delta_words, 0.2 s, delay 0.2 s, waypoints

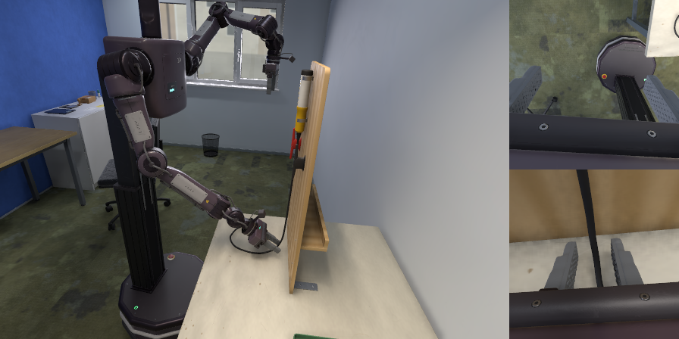R 130 720 814, 82 56 -8, -10 0 -100, 35. L 90 199 1320, 0 100 0, -21 0 -98, 110. Base. Camera 760, 2 43 90, 100 -6 0

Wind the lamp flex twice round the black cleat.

R right 2 down 2 near 1 tipaway 0 L right 0 tipaway 0 B500499501
